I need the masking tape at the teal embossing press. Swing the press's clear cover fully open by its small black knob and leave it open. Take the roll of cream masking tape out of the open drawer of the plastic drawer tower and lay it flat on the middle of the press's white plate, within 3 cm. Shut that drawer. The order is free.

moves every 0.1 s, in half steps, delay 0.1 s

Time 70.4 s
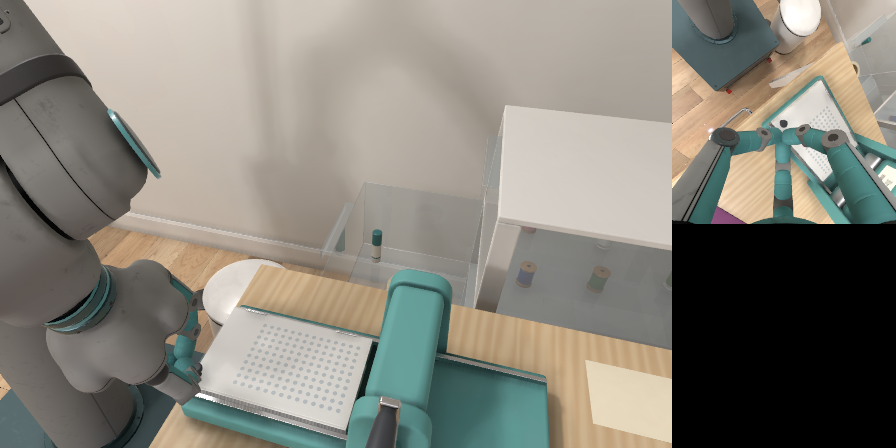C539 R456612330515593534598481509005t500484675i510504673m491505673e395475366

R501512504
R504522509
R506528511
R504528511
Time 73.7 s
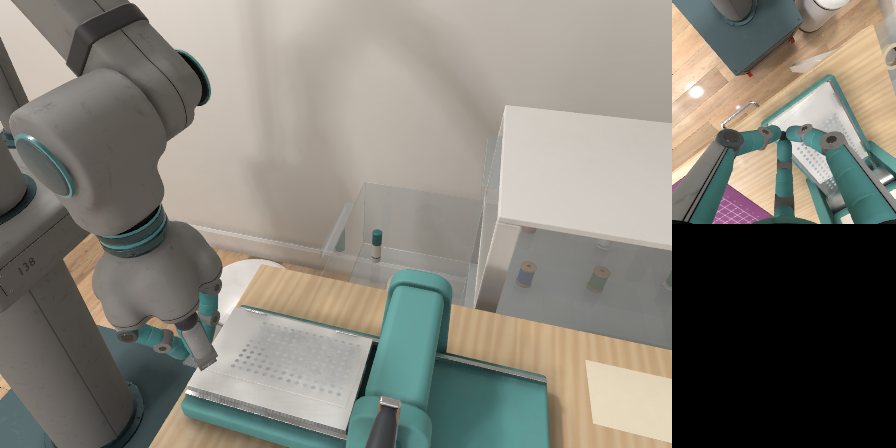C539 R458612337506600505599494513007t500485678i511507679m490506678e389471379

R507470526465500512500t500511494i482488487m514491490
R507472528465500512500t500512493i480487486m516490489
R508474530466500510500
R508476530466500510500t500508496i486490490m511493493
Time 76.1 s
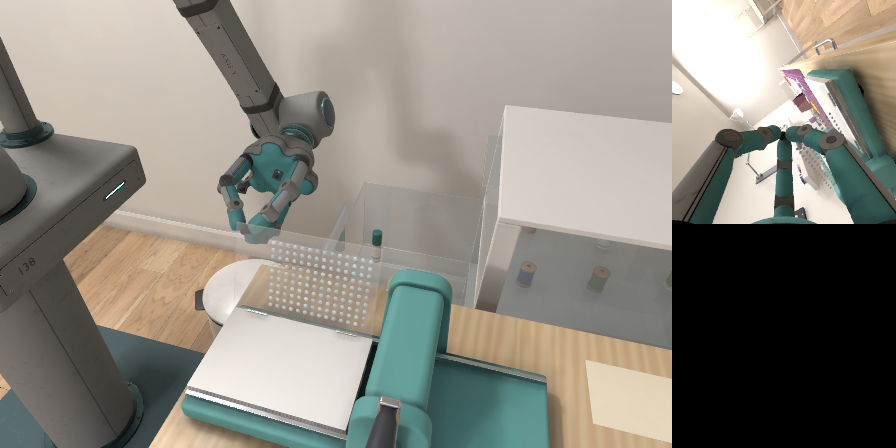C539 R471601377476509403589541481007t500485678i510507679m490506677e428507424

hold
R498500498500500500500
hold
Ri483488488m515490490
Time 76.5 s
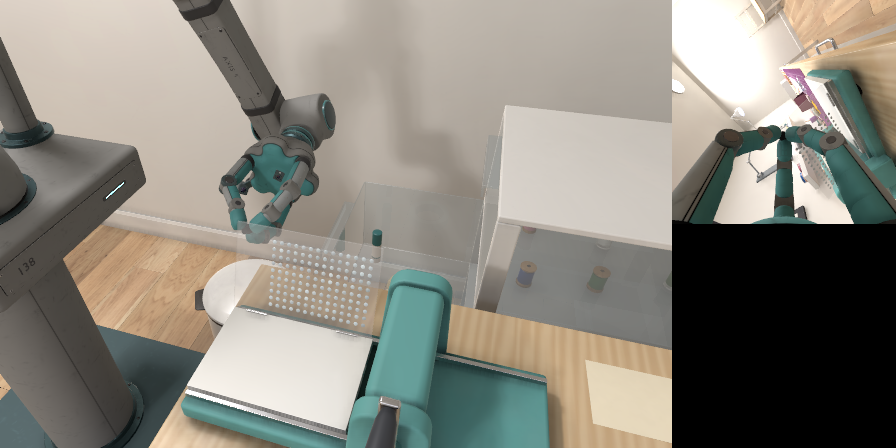C539 R471602377476508403589541481006t500485678i510507679m490506677e429507424

R502500511503502496500t500506497i491494494m507495495
R507500526507506493500t500499500i501500500m500501500
R518502536510508488500t500497500i503502501m498501500
R527508538513510484500t500492501i508506502m494504501
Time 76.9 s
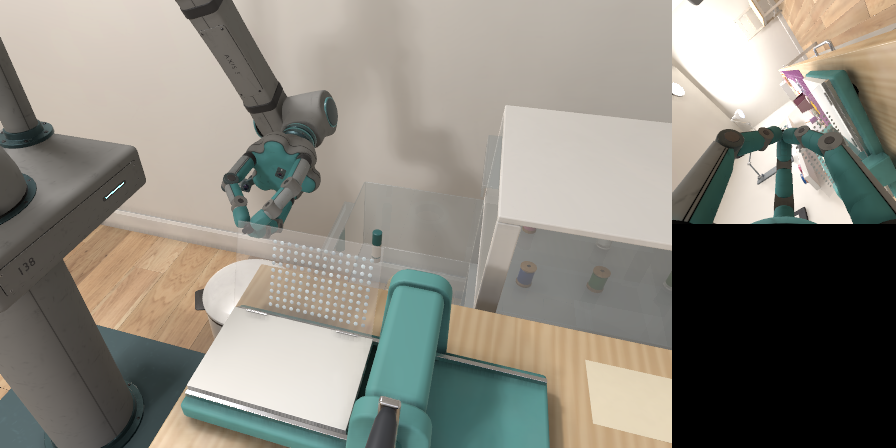C539 R471602380474511404590539480002t500487677i507504677m491505677e429507425

R534516535518514481500t500484501i517510501m484509501
R539522530521516477500t500488501
R544524527521516476500t500492501m489506501
R544524527521516476500
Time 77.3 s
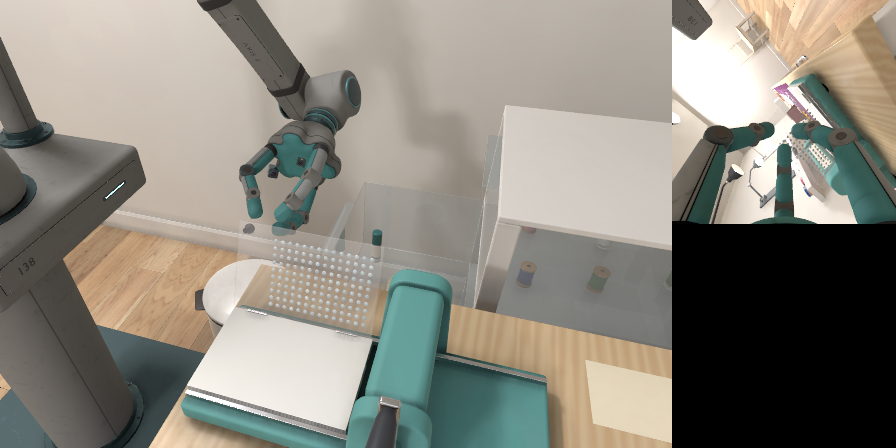C539 R477605387468524408592530476026t500474678i519512678m482511678e431509425

R543526529523516474500t500499500
R543526529523516474500t500499500m499500500
R543526529521516476500
R541526528521516476500
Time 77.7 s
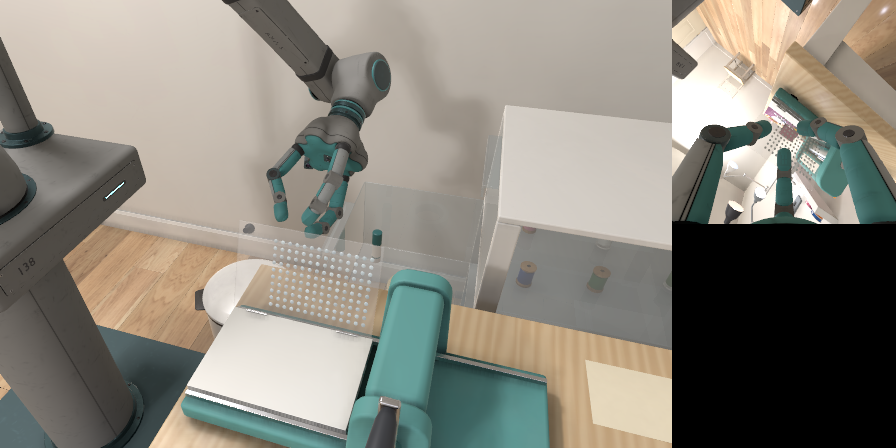C539 R488612394464547420593516467041t500470679i526516679m474515678e434511424

R541526528523516474500
R544524527523516474500
R544524527523516474500
R542526526523516474500
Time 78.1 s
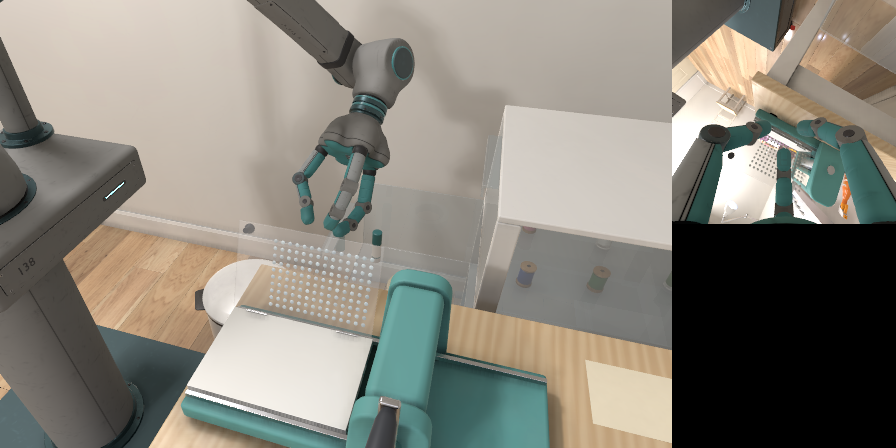C539 R497619401465566433590504457041t500469679i526516679m474515678e436512422

R541526528521516474500
R539528528521516476500
R541528528523516476500
R542526526523516474500
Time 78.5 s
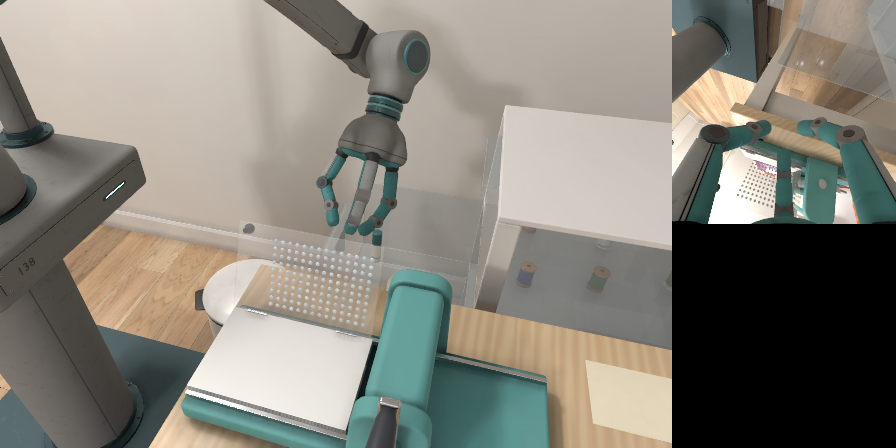C539 R506625408472581449584495446041t500469679i526516679m474515678e437512420

R541526528523514474500
R539528528523514474500
R540528526521516474500
R540526526521516474500
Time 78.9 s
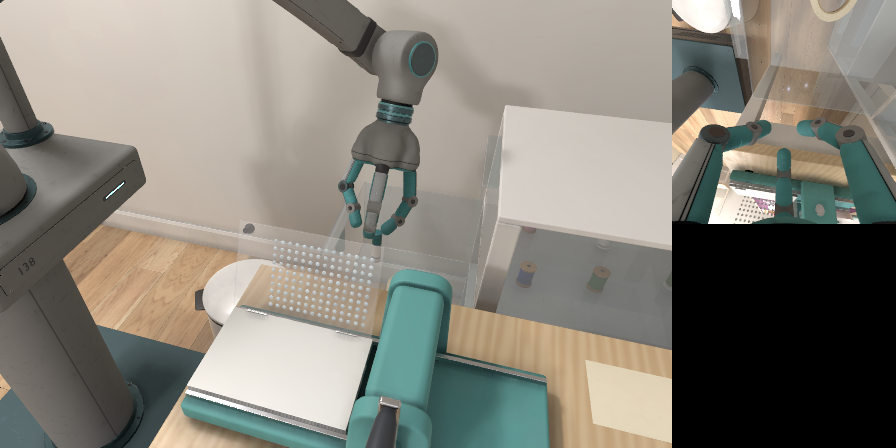C539 R516632415483593466576490435041t500469679i526516679m474515678e438512418

R539528528523516474500
R539528528523516474500
R539530528521516474500
R539530528521516474500
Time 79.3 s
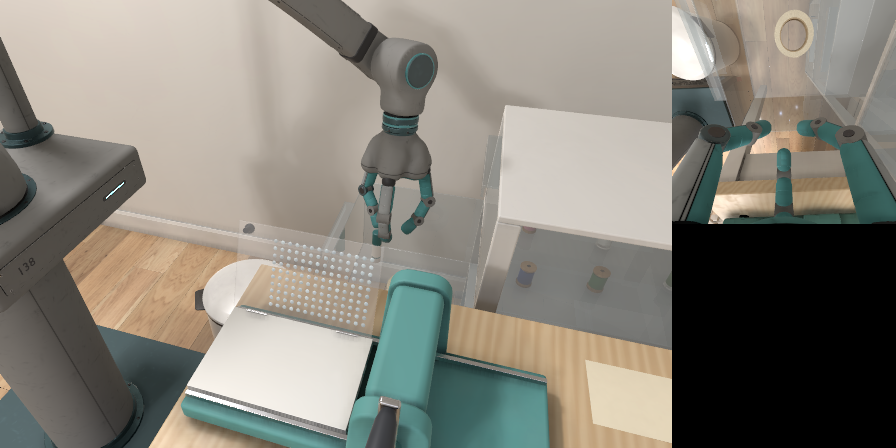C539 R525639422498599483565488424041t500469679i526516679m474515678e438511416

R538534526523516474500
R536542525523516474500
R534558523521514474500
R534574523521514476500
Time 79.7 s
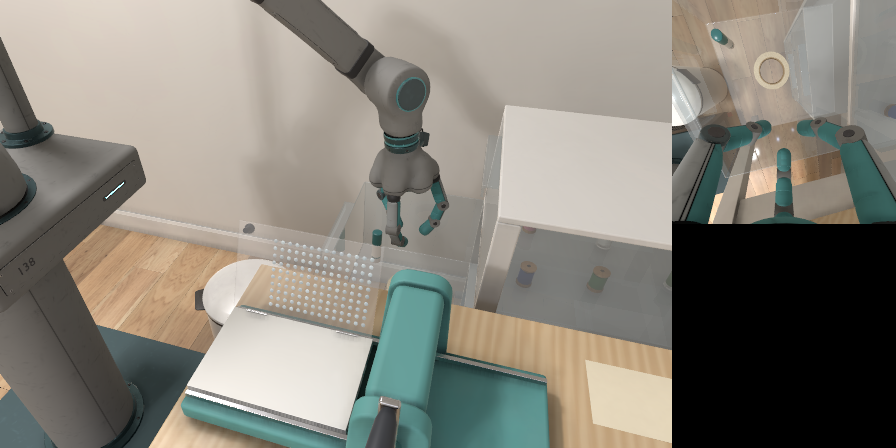C539 R535646428516599498552490415041t500469679i526516679m474515678e439513415

R529588520519514477500
R524594515516512479500
R514594511514508482500
R511586506511506486500
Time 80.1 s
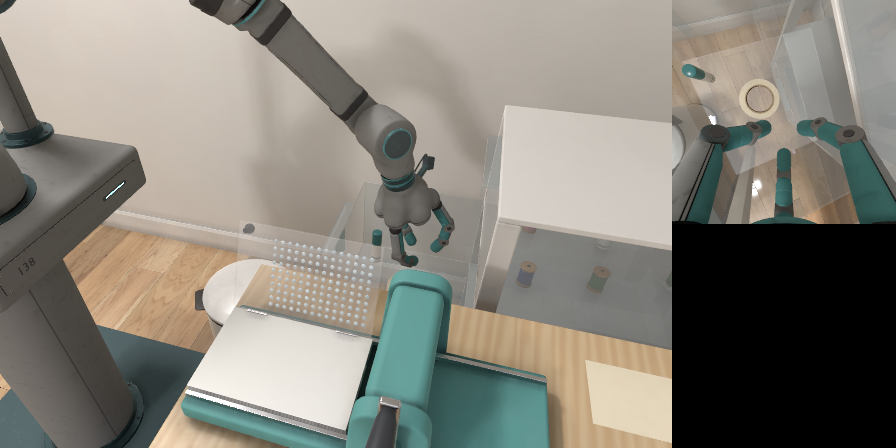C539 R542664433531594509541495409041t500469679i526516679m474515678e442524416

R506572503508506489500
R504552501505504493500
R502532502503500494500
R500518500
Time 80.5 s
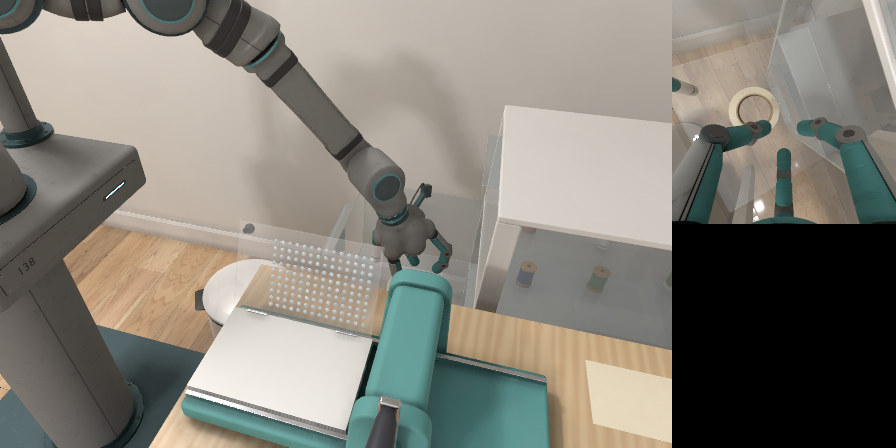C539 R545679434539591513537498407041t500469679i526516679m474515678e445536417

R498508500
hold
hold
R500502500
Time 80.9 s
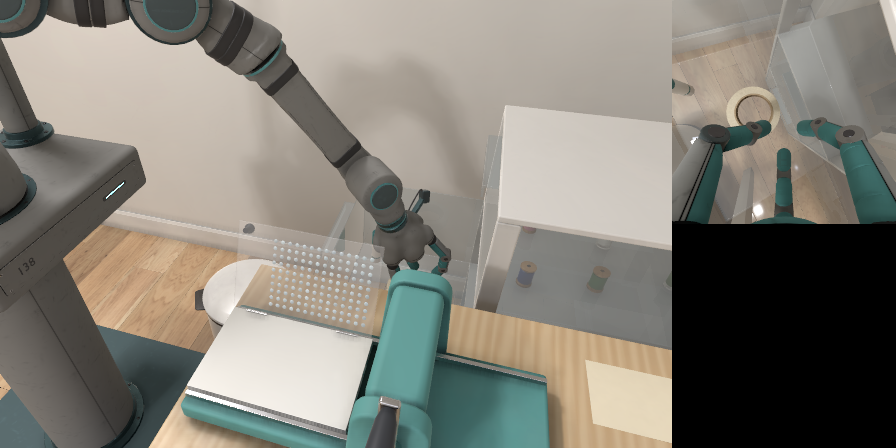C539 R545682434540591514537498407041t500469679i526516679m474515678e446538417

R502514500
R504528503502502500500
R504540503
R504550503
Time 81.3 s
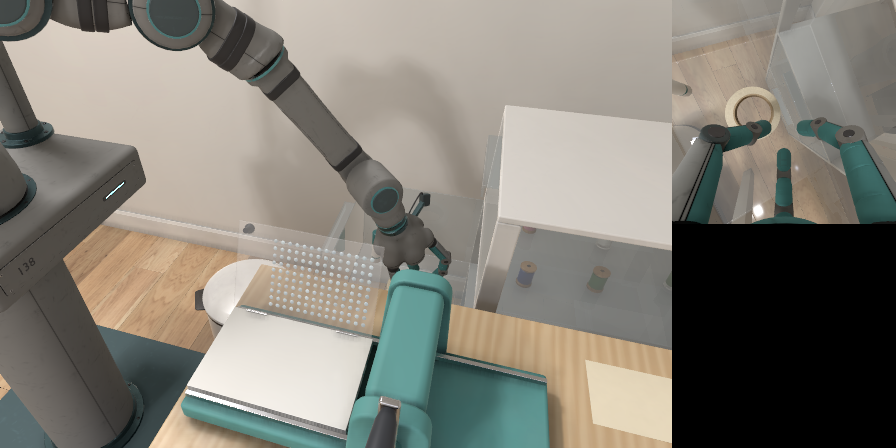C539 R545685435540591514537498407041t500469679i526516679m474515678e446541417

R503558505
R505560505
R507554503
R506546501
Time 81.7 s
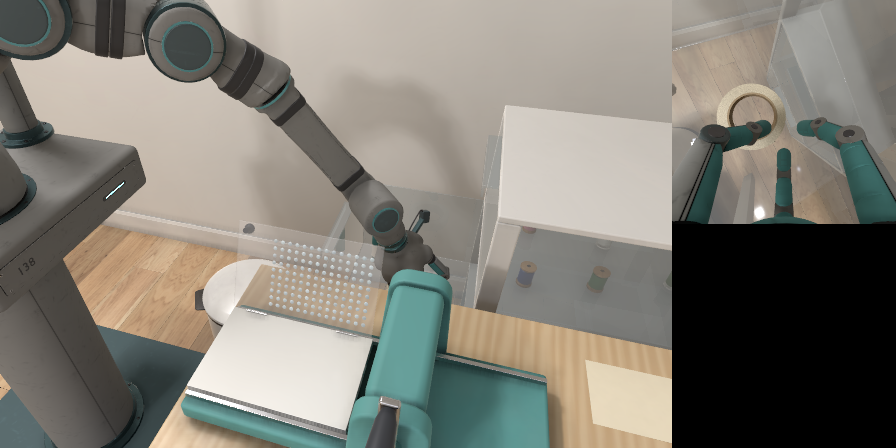C539 R546697435539591514537498407041t500469679i526516679m474515678e448552418

R502536500
R500524500
R500514500
R500508500
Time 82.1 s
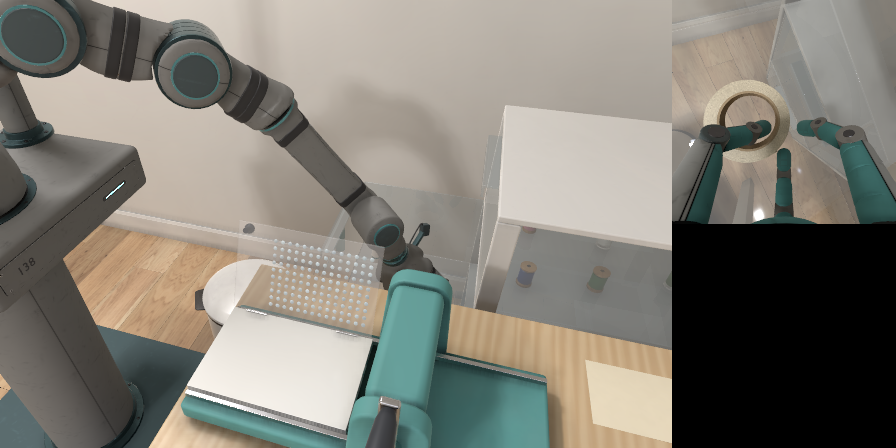C539 R547705436540591514537498407041t500469679i526516679m474515678e448561418

hold
hold
hold
Rt500505500i496497500m503498500
hold
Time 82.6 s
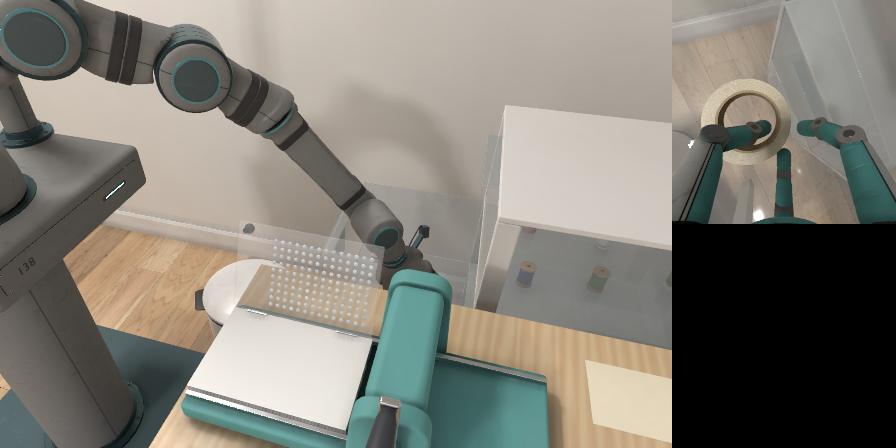C539 R547706436540591514537498407041t500469679i526516679m474515678e448562418

Rt500505500m503498500
Rt500505500i496497500m504498500
Rt500505500i496498500
Rt500505500i496498500m504498500
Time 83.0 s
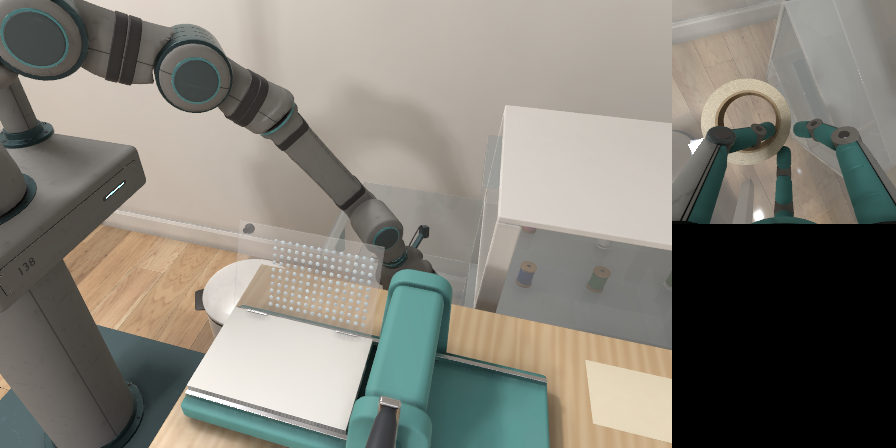C539 R547706436540591514537498407030t500476679i522512679m478513678e448562418

Rt500505500i496498500m504498500
Rt500505500i496498500m504498500
Rt500499500i496497500m501499500
Rt500502499i499499499m501499499
Rt500510495i489493493m511493493
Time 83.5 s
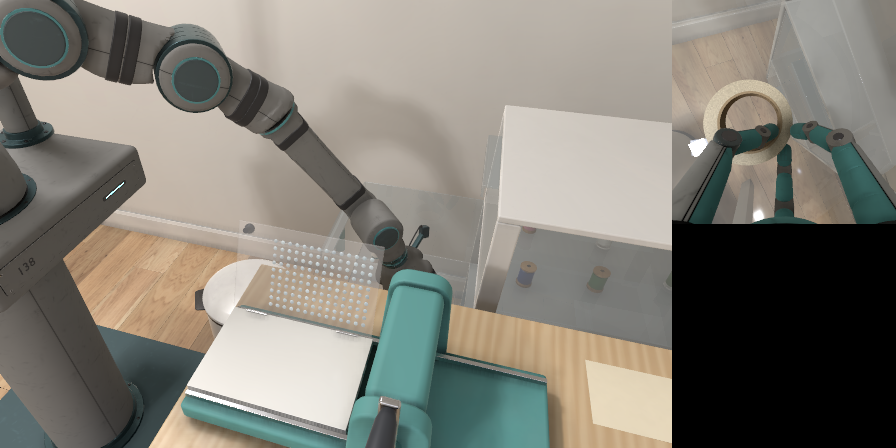C539 R547706436540591514537498407021t500480680i517510679m481511679e448562418

Rt500519490i480488486m521487487
Rt500524486i474484481m526484482
Ri477485483m519485486
R498492500t500524485i481485485m512485489
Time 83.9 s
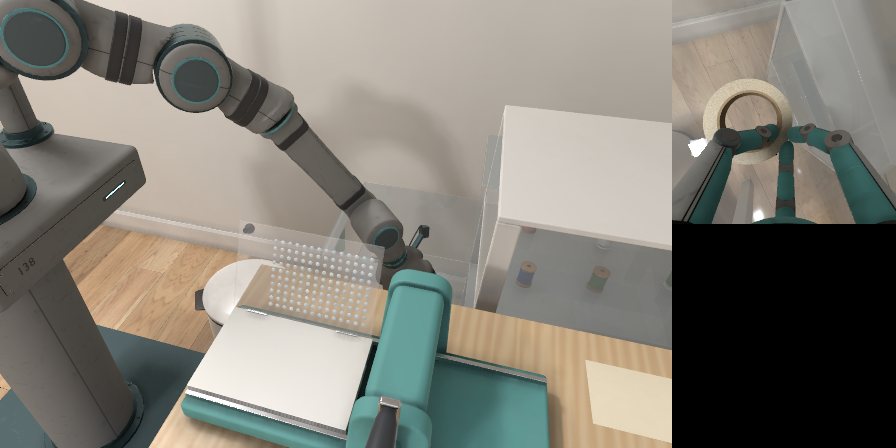C539 R547706436540590514537498407011t500481679i511509676m492510674e448562418

R498474500i482484486m510484490
R498452500i483484486
R498434500i484483486m509483490
R494428499
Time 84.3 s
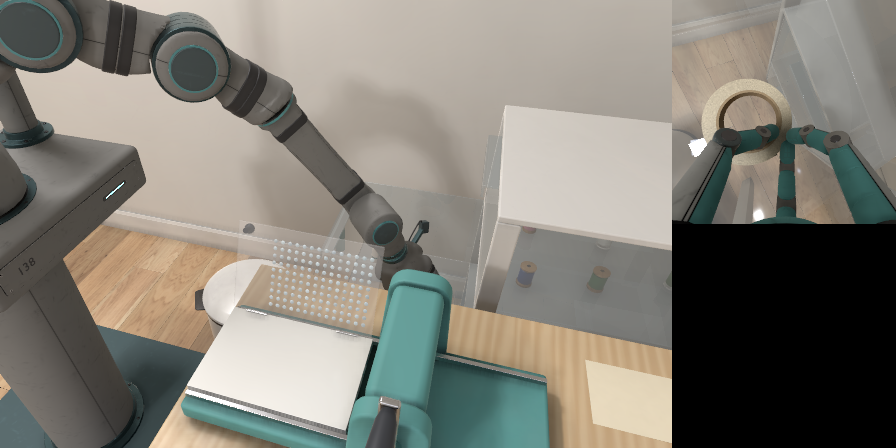C539 R547701436540590514537498407010t500482679i510509676m493510674e448556418

R492428498
R492436498i485483486m508482490
R492452498
R496468499m507482491
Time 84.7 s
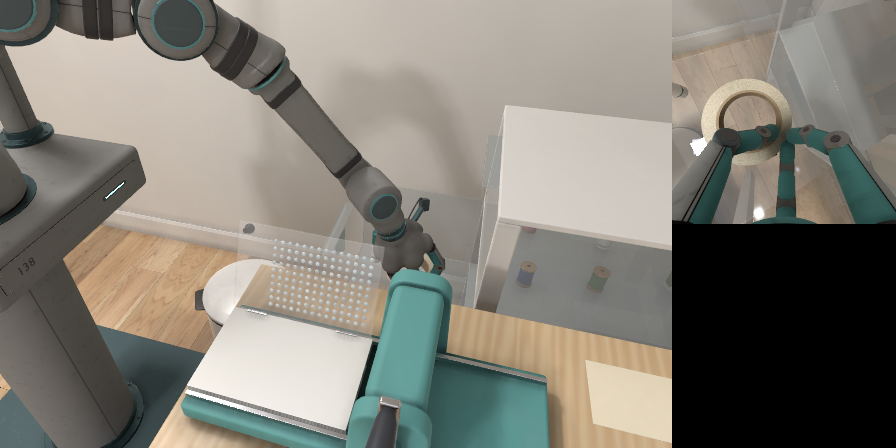C539 R545686435540590514537498407009t500482679i510509675m492510674e446542417

R498482500i486483487m506482491
R498492500
hold
Rt501525485i487482488m505481492
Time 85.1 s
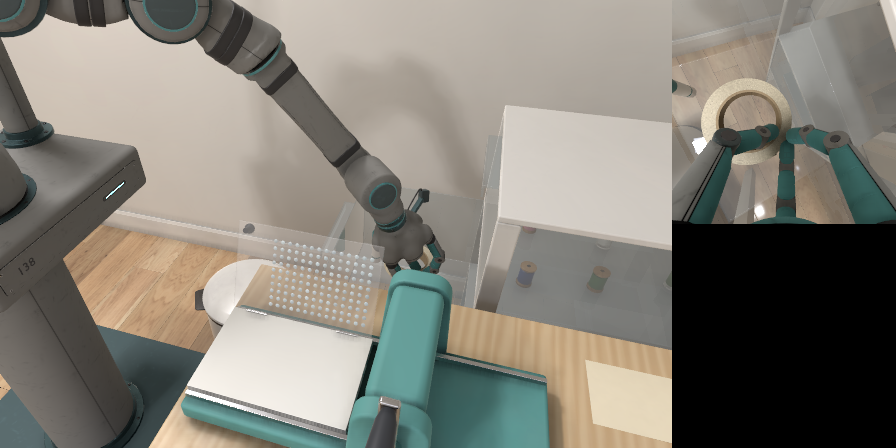C539 R544682435540591514537498407009t500481679i510508675m492509674e446537417

hold
hold
R498480498500500498500t501526484i489482488m504481492
R496458497501500496500
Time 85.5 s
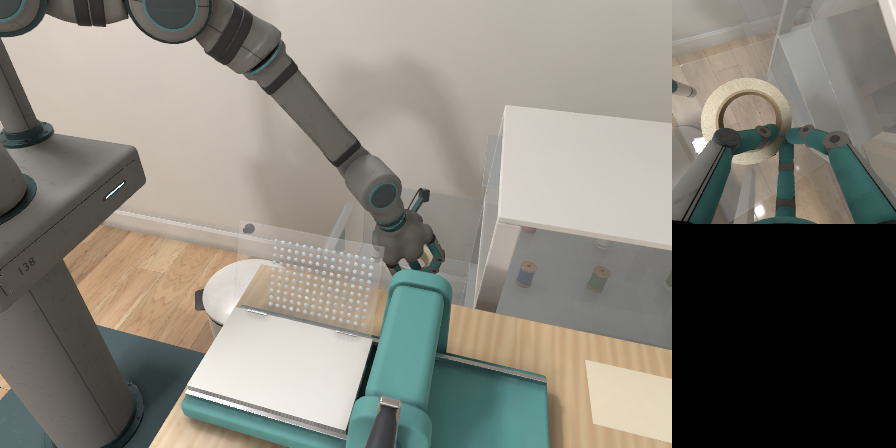C539 R544682435540591514537498407009t500481679i510508676m492509675e446537417

R494436499501500494500m503481492
R488424498503500494500
R488408498503500493500t501526483i490482488m502481493
R489400496502500490500
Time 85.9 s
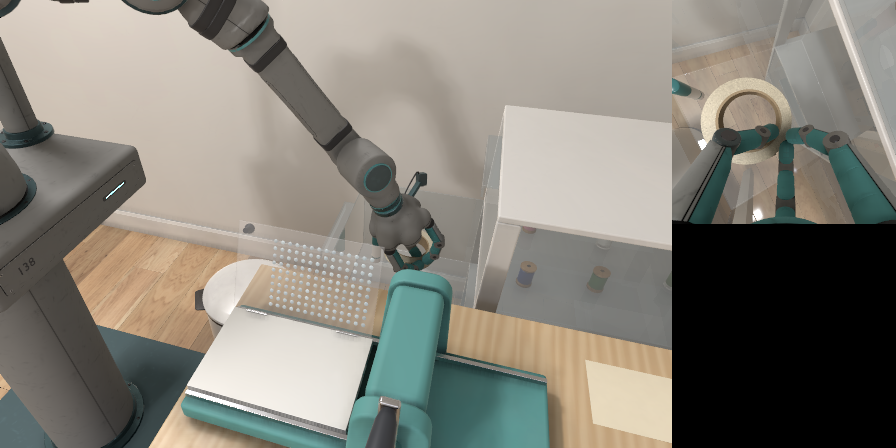C539 R543669434544589515537498407009t500481679i510508676m491509675e442526416

R487396493502500490500t501527483i491481489
R484400489503500493500
R483412484503502493500t501527483i492481489m501482494
R481426480501504494500
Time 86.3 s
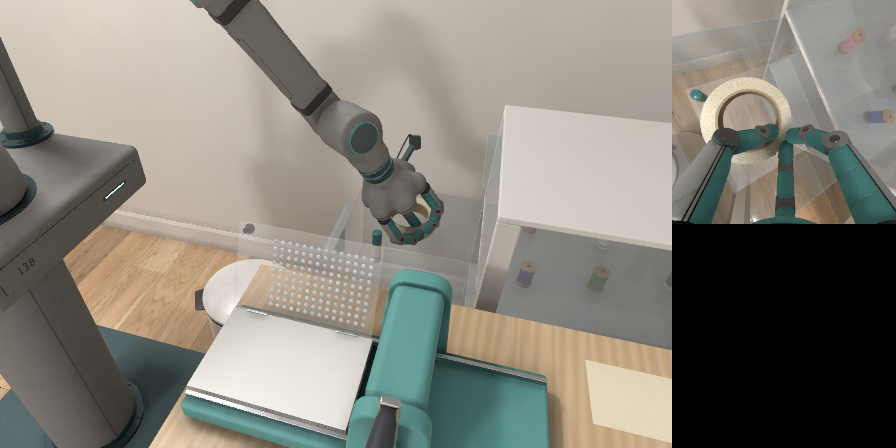C539 R540647433550585517537497407009t500481679i510508675m491508675e432509411

R480432476501504496500
R481434470501506494500
R478440465501508494500
R475442461501508496500e435478469
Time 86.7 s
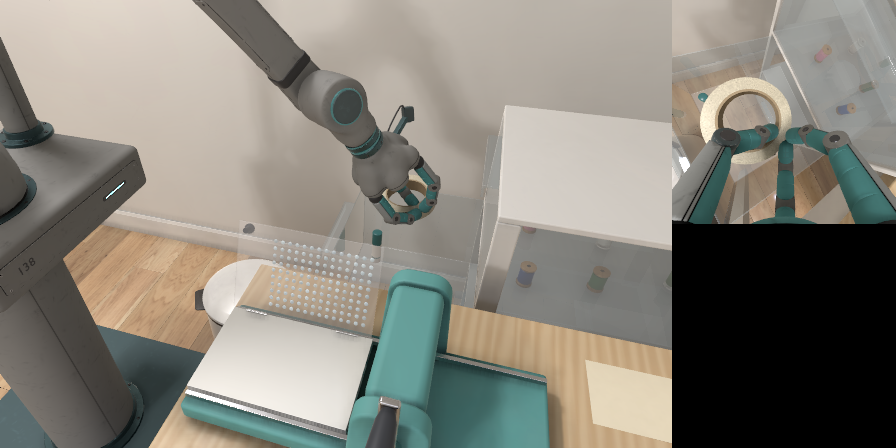C539 R536631427555582517534497406010t500481679i510508675m491508675e420499406

R473440452501510496500e437470468
R468442443501512494500t501528482e433470467
R465442438501512494500
R464438432501512494500
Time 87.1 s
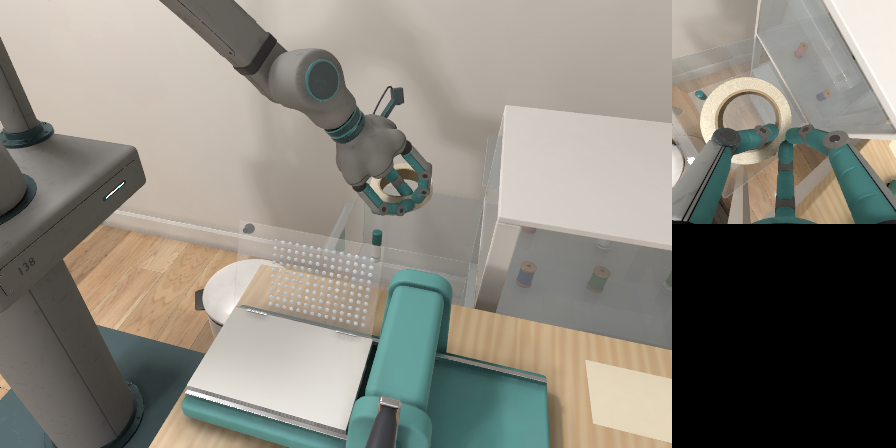C539 R530618416559580513526496404010t500481679i510508675m491508675e405494399

R463434430501514496500
R461434427499516496500
R461434425499516494500
R459434425501514494500
